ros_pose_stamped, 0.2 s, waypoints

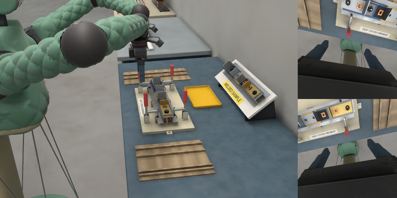R 615 -128 254, 0 0 -100, -1 -100 0, 110. L 623 207 236, -15 0 -99, 0 -100 0, 104. Base. Camera 518 -1413 748, 9 90 -43, 99 -12 -4
right_pose: {position: {x: 0.6146, y: -0.1281, z: 0.2543}, orientation: {x: 1.000, y: -0.004, z: 0.000, w: 0.001}}
right_gripper: {position: 0.1099}
left_pose: {position: {x: 0.6227, y: 0.2068, z: 0.2356}, orientation: {x: 0.997, y: -0.001, z: -0.073, w: 0.002}}
left_gripper: {position: 0.1038}
base: {forward: 0.0000, left: 0.0000, turn_left: 0.000}

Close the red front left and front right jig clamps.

right_pose: {position: {x: 0.6149, y: -0.1282, z: 0.2540}, orientation: {x: 1.000, y: -0.004, z: -0.001, w: 0.001}}
left_pose: {position: {x: 0.6203, y: 0.2075, z: 0.2483}, orientation: {x: 1.000, y: -0.001, z: -0.017, w: 0.002}}
left_gripper: {position: 0.1100}
base: {forward: -0.0001, left: 0.0000, turn_left: 0.000}
